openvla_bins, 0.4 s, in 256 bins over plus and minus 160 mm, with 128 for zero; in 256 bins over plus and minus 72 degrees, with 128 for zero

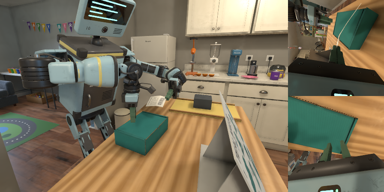R -47 96 662, 1 95 31, -3 31 -95, 28. L 129 10 819, -48 60 -65, 19 79 59, 0. Base. Camera 1274, -1 -95 -30

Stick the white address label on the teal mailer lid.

135 123 156 127 79 112 65 87 174 73 128 128 128 0 128 128 128
